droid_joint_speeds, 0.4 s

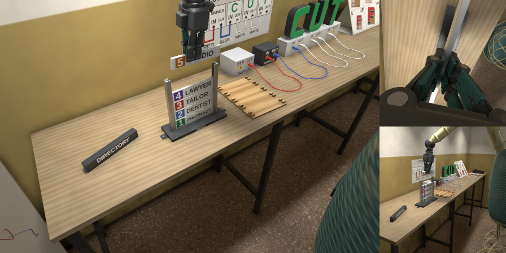R joints 157 -9 9 104 6 -46 -74, 720 -66 284, 10 2 -99, -99 14 -10, 7. Torso joints 635. Base. Camera 161 385 613, 60 -45 -66, -64 -77 -5

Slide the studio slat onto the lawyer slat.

[-0.11, -0.05, 0.03, -0.14, 0.00, -0.22, 0.04, 1.00, 0.000, 0.000, 0.000, 0.000]
